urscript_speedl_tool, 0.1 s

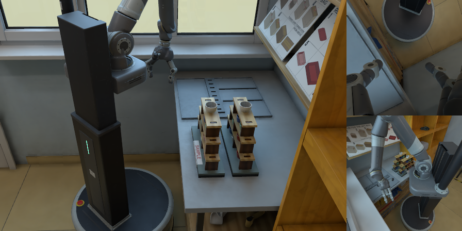R -59 883 1616, -12 98 -18, -88 -2 47, 100, tips 0 -63 176, 30 125 157, 0 60 178, -30 124 157. Base. Camera 1015, 1 58 82, 100 -1 0

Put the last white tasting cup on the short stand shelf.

halt
